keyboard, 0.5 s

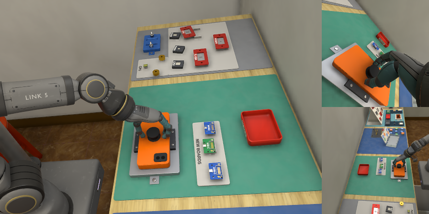R -99 566 476, 0 100 0, 100 0 -2, 45, tips 13 11 104, 18 69 105, 4 68 105. Camera 611, -10 70 71, 99 14 0

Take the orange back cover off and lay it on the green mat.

> r3 x18 thumb 0 4 0 index 0 -6 0 middle 0 -6 0
